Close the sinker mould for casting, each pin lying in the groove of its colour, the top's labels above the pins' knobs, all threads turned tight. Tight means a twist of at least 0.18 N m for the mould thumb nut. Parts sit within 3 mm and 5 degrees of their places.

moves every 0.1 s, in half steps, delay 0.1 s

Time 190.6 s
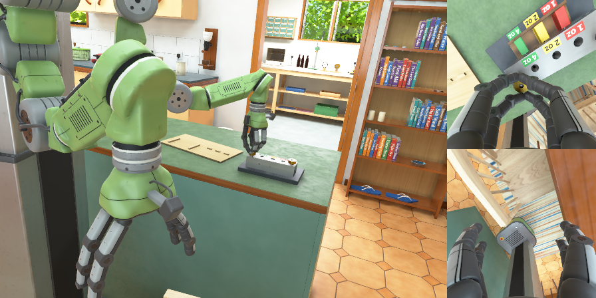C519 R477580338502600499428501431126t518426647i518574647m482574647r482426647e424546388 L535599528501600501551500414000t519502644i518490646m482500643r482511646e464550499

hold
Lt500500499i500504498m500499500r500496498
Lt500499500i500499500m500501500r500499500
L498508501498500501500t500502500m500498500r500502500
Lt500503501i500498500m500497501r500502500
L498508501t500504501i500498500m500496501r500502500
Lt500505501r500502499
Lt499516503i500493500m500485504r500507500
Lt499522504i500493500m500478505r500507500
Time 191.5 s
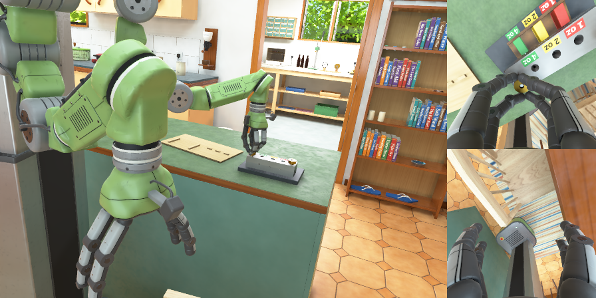C519 R477580338502600499428501431126t518426647i518574647m482574647r482426647e424546388 L535600528500600501550500413000t519502643i518486647m482500641r482515647e464549499

Lt499524505i500495500m500473506r500505501
Lt500512502i500499500m500473506r500501500
Lt500500501m500489502r500499500
Lt500495500m500502500
Lm500507500
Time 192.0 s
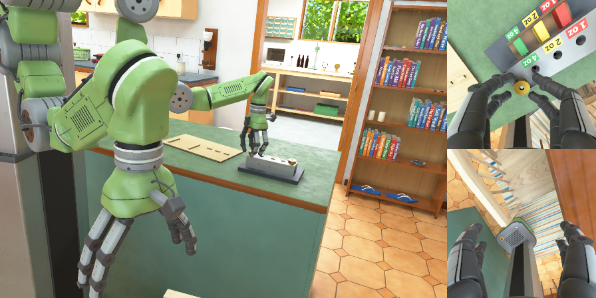C519 R477580338502600499428501431126t518426647i518574647m482574647r482426647e424546388 L535601528500600500550500413028t518524647i518480647m482473647r482521647e465550499

hold
hold
hold
hold
L499490498
L497478500
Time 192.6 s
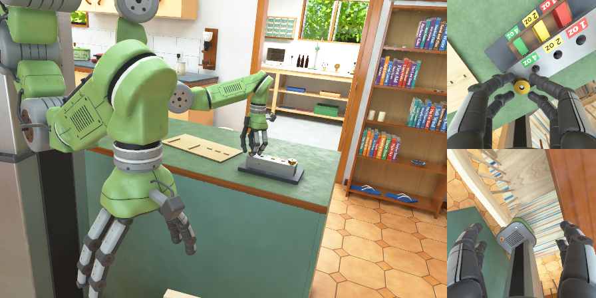C519 R477580338502600499428501431126t518426647i518574647m482574647r482426647e424546388 L535601528500600500550500413023t518520647i518481647m482480647r482520647e464549499

L497466500
L497460500
L499456498
L499452498
L498438501
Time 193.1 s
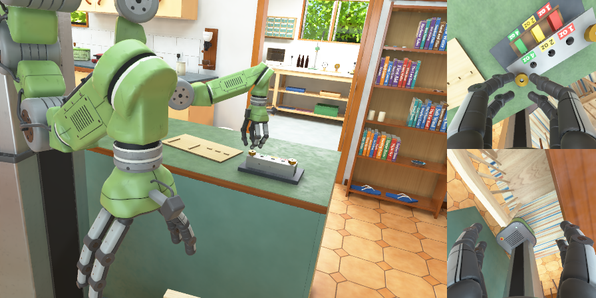C519 R477580338502600499428501431126t518426647i518574647m482574647r482426647e424546388 L535591528500600500550500413023t518520647i518481647m482480647r482520647e465545500

L498426501
L497430500
L497446500
Re500502500 L499470498e500462500
hold
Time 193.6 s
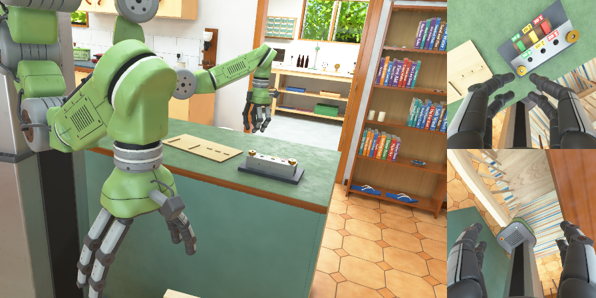C519 R477580338502600499428501431126t518426647i518574647m482574647r482426647e424546388 L535577528500600500550500413023t518520647i518481647m482480647r482520647e467538500

hold
hold
hold
hold
hold
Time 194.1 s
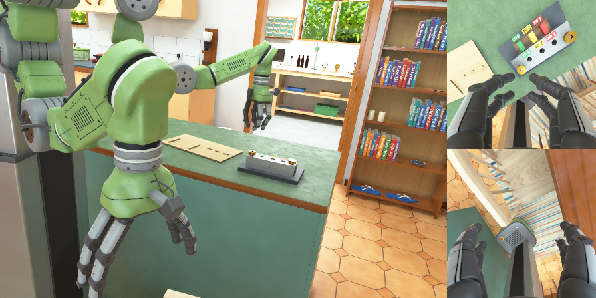C519 R477580338502600499428501431126t518426647i518574647m482574647r482426647e424546388 L535576528500600500550500413023t518520647i518481647m482480647r482520647e467535500

hold
hold
hold
hold
hold
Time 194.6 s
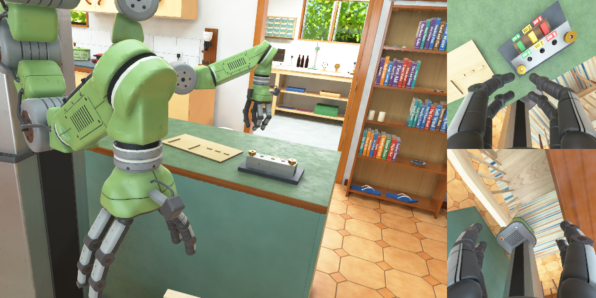C519 R477580338502600499428501431126t518426647i518574647m482574647r482426647e424546388 L535576528500600500550500413023t518520647i518481647m482480647r482520647e467535500

done
